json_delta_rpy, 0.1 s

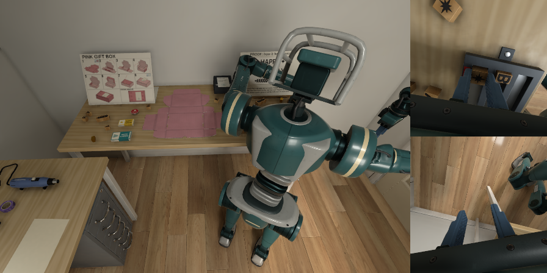R 341 -359 147, 1 0 -100, -86 50 0, 42. L 400 4 37, 0 0 -100, -87 -50 0, 25. Base. Camera -581 16 801, 60 33 -72, 47 -88 -1

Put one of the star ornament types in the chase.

{"left": {"position": {"x": 0.7, "y": -1.5, "z": -0.6}, "grip": 0.17}}
